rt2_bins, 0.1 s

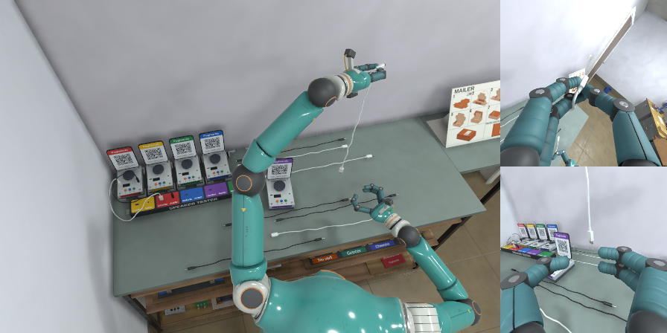R 527 -110 245, 70 71 -1, 71 -70 0, 38, tips 0 -28 130, 12 27 131, -12 27 131. L 596 -44 750, 72 -66 -20, -53 -72 45, 0, tips 0 5 144, 12 -11 147, -12 -1 145. Base. Camera -253 173 1388, 59 10 -80, 16 -99 -1

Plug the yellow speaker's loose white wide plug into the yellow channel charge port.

0 128 128 128 128 128 128 179 128 128 128 128 128 128 128 128 128 128 128 128 128 128 128 254 128 128 128 128 128 128 128 128 128 128 128 128
